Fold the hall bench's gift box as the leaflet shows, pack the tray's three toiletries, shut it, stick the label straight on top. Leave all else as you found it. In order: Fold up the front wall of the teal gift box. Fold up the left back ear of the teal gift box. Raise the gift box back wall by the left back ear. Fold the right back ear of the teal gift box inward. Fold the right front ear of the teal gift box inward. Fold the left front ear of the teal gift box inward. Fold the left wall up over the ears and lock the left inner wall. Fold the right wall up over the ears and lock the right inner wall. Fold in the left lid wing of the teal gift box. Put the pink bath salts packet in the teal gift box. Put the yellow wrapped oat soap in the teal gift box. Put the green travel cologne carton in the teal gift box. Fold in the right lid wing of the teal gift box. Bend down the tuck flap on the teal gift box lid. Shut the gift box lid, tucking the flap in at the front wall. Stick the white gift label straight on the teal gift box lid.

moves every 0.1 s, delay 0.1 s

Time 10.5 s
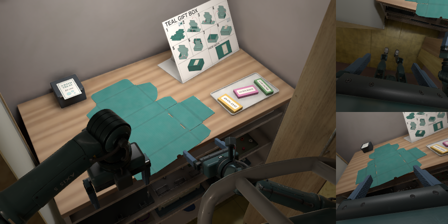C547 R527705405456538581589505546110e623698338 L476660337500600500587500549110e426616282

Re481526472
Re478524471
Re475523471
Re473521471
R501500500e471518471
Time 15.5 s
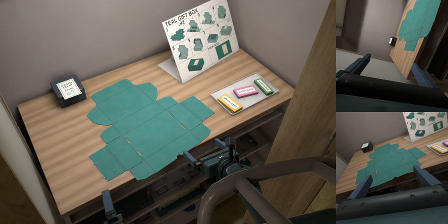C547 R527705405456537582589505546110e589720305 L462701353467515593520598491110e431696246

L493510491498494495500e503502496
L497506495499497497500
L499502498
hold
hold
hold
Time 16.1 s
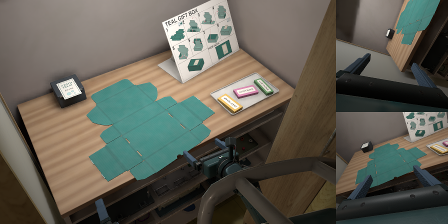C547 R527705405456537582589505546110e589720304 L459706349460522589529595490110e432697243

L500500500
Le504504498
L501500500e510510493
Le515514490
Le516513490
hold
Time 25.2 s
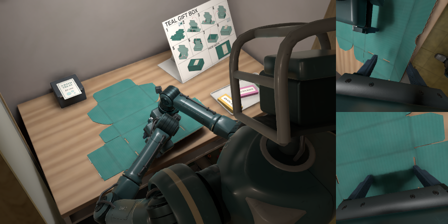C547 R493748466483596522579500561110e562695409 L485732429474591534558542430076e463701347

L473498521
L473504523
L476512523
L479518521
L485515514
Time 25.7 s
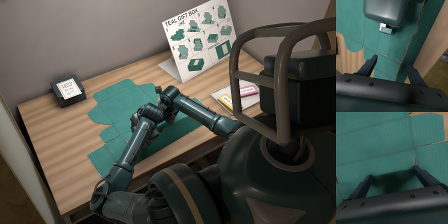C547 R493748466483596522579500561110e562695409 L475731438475591533558542430075e461697352

L491508506
L495494500499499501500
L499479495498499500500
L499471489497500499500
L497471483495500497500
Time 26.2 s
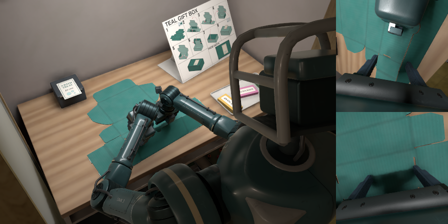C547 R493748466483596522579500562110e562695409 L472730440476592531558540429075e461695354

L496481486496500497500
L498494495498500499500
hold
hold
hold
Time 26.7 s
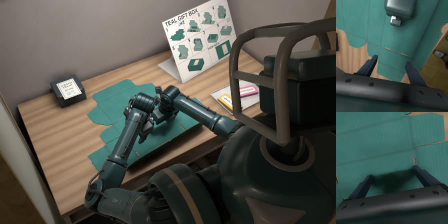C547 R494748466483596522578500563110e563695409 L471721435479594528559535427075e458693353

hold
hold
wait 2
L493506504501493497465
L487509507502485495500
L485509508502483494500
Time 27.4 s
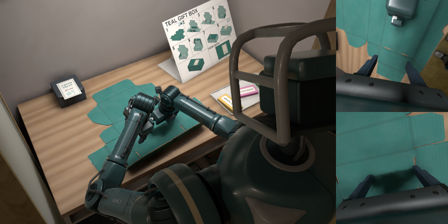C547 R494748466483596522578500563110e563695409 L471722435479594527560535428075e458693353

L486509508502483494500
L486509508502483495500
L485509508502483495500
L485509508502483495500
L486509508502483495500
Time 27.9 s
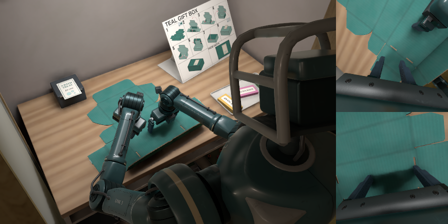C547 R494748466483596522578500563110e563695409 L462726438481595524585529456040e460695354

L485509508503483495500
L485509508503483495500
L486509508502483494500
L486508509502483494500
L485508509502483495500
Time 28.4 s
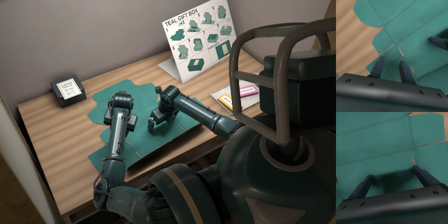C547 R494748466483596522578500563110e563695409 L454730442483596523597520487040e463695357

L485509508502483495500
L486509508503484495500
L485509508503484495500
L485509509502483495500
L486509509502483495500
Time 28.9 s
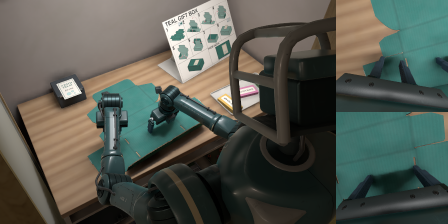C547 R494748466483596522578500563110e563695409 L446734445486596523598509520040e465694360

L486509508502483495500
L485508508503483495500
L487509508503483495500
L488511507502484495500
L490514507501488496500
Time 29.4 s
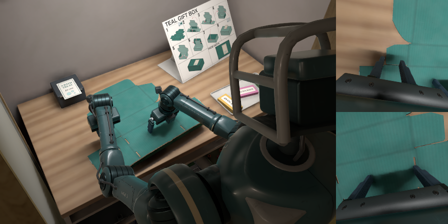C547 R494748466483596522578500563110e563695409 L439738449489597524586498550040e466690365

L493517506501493497500
L497520504501497499500
L500521503500499500500
L505515506
L509505510
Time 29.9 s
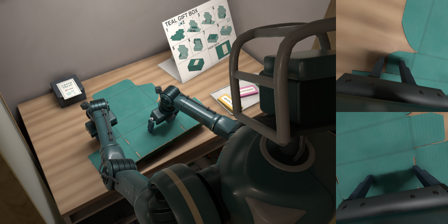C547 R494748466483596522578500563110e563695409 L436747451490597524579493561040e468688369

L509499509501500498500
L506492506502500497500
L503486505503500496500
L505483506504501494500
L511478511506501491500
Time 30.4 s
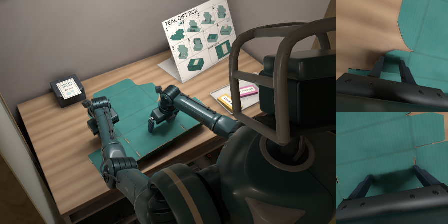C547 R494748466483596521578500562110e563695409 L439744453493596526578489561041e468688369

L517473515509500488500
L525476521510500487500
L530485524509501487500
L534496527509501488500
L533509527508500489500
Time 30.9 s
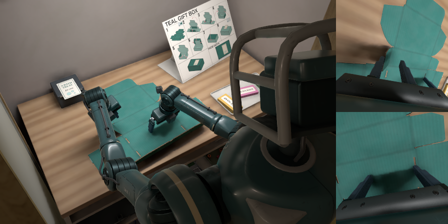C547 R494748467483596522579500562110e563695409 L447729460510591540575467558040e468687369

L529523524506500490500
L523533519505500491500
L514540513503500494500
L512532512503501496500
L506520507
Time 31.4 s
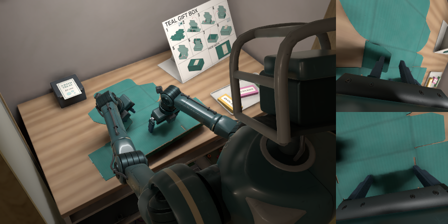C547 R494748467483596522578500562110e563695409 L462738471524583550568448553040e475687374

L501505503499500501500
L495488499495500506500
L489474495491500512500
L484469493489500514500
L481474492489500514500
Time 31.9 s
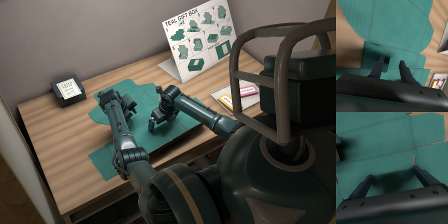C547 R494748467483596521578500562110e563695409 L462737471520586547571454554040e476685375

L478483491489500515500
L476493491488500515500
L473499491488500514500
L473500491489500513500
L483501495493500508500
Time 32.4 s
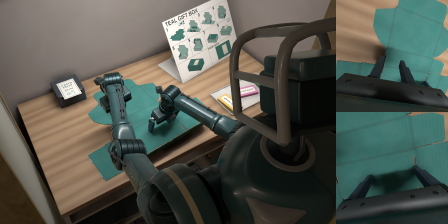C547 R494748467483596521578500562110e563695409 L450727465492596525579491561040e473678379

L494502499
hold
L499503502500500500500
L499504503500500500497
L500509503
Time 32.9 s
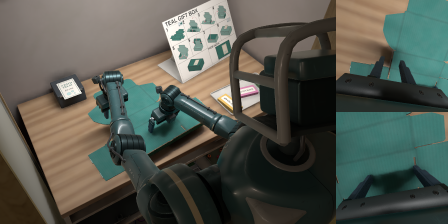C547 R494748466483596521578500562110e563695409 L446726463485597520579500561040e473675380

L500513503500500500497
L500516503
L500515503500501500497
L500510503
L499505503499500500497
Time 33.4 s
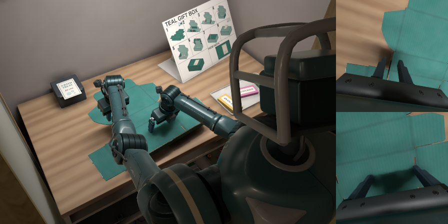C547 R494748466483596521578500562110e563695409 L447732463485597520580500560031e474675381

hold
L499502502500500500497
hold
L499502502500500499497
hold
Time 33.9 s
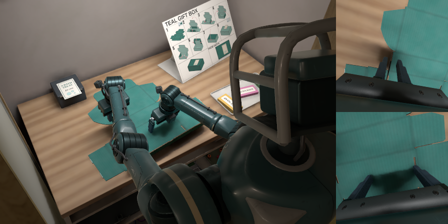C547 R494748466483596521578500562110e563695409 L447733464484597520580500560025e475675381

L499502502499500500497
hold
L499502502500500500497
hold
L499503501500500500497
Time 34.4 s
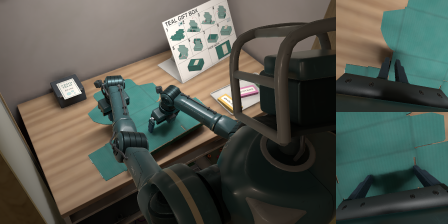C547 R494748466483596521578500562110e563695409 L447732464485597520580500560016e475674381

L499503502
L499503502499500500497
hold
L499502502500500499497
hold
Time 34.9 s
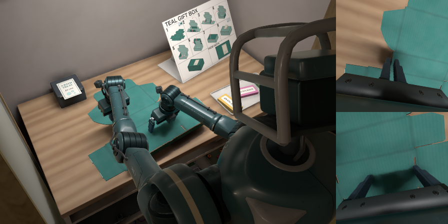C547 R494748466483596521578500562110e563695409 L447732464484597520580501560010e475674381

L499503502500500500497
L499503502
L499502501
L504497496501500501500
L510492489502500502500e491531477
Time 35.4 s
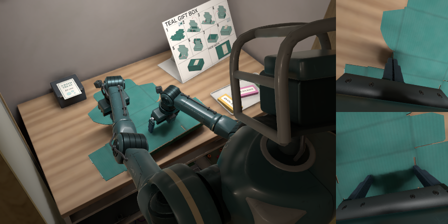C547 R494748466483596521578500562110e563695409 L447732464485597520580500560002e475675381

L515489484502501502507
L519490481500502500500
L519494481500502499507
L519499481501502500500
L518504481502502501500
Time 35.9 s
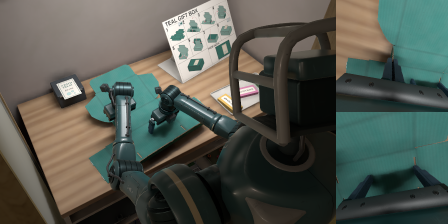C547 R494748466483596520576500565110e563695409 L452728456479594526579501561003e472691368

L519508481501502500500
L519514481500501500500
L518519482500501500500
L516525483500502500500
L513528486500502500500
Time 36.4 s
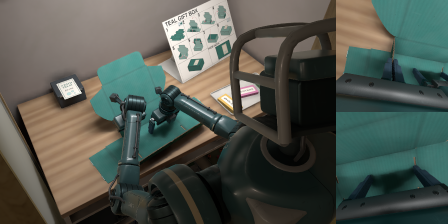C547 R494748466483596520576500565110e563695409 L460728445474591533579500562004e473702355

L507526492
L502520499
L500514502
L499512502
hold
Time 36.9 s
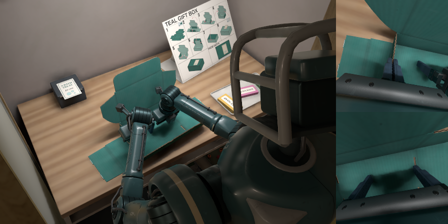C547 R494748466483596521577500563110e563695409 L465734440473589536579500561003e474707349

hold
hold
R506501498498500500460 L499510503498501499490
R506478498500501501460 L499511502
R503455502503501504460 L500512500502500502500
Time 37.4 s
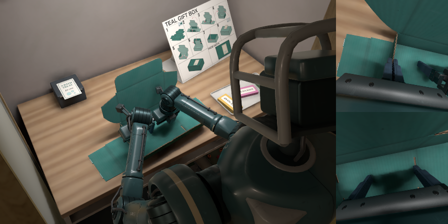C547 R494748466483596521578500563110e564696408 L465735440473589536579500561003e474707349

R505447500505500504500 L502516495505499505500
R520460495505501504500 L502518494507500506500
R535475492505501504500 L502521495507500507500
R545489488505500503460 L502522494504500505500
R548497486505500503460
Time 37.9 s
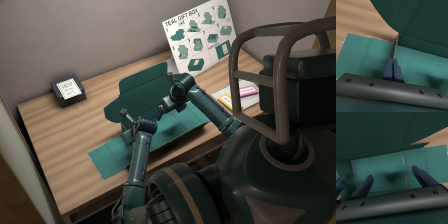C547 R502727464477593528579501562104e572704405 L465736440467583545579499561002e475710343

R549501486505500503460 L500522496
R549501487505500503460
R549503487504500503460
R546508488504500503460
R529526495500500500460
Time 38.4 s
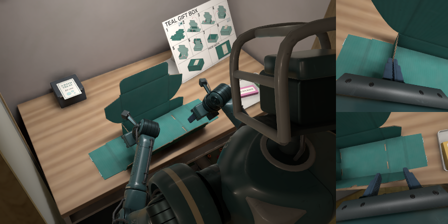C547 R531725456470587538579501562055e596716393 L465736440464580549579498561002e475710341

R510541504496500497460
R493533516495500496464
R483517524496500497500 L501522496
R474507526495500496500
R468500522494500495500
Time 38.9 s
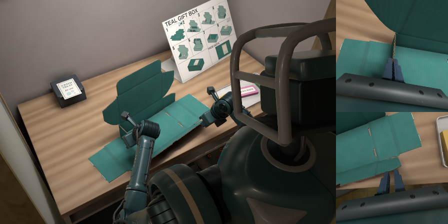C547 R536737459472589535579501562007e601717391 L464736440462578549578498563003e476711341

R462497510493500496500
R458499496493499497500
R459505478494498498500
R463512464494497499500
R476517462
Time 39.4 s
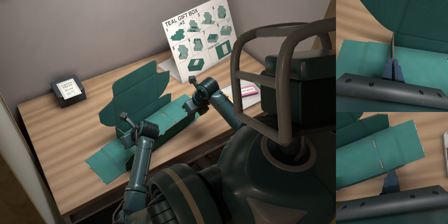C547 R523731465479593530580499560000e584710402 L462736439459578548577500564004e475711340

R487512466
R495510477
R496503493499500500500
R489483510504500503500
R482466522508500508500
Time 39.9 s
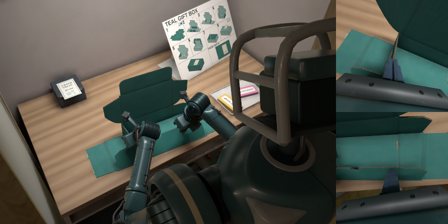C547 R515737449479594526579500561000e582713393 L465736440463578550579499561002e475711340

R484471536509500512500
R489487546509501514500
R494497552508502515500
R496501555508502516500
R497503556508502516500
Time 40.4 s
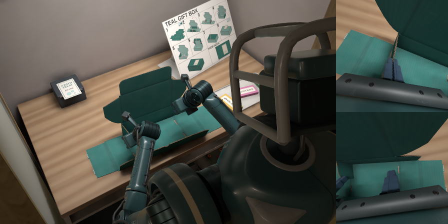C547 R509725465463584539579507561000e582710400 L465736440463578550579498561002e476711340

R496504555508502516500
R494507550507502513500
R492513542505501509500
R489519533503501505500
R489523523501500502500
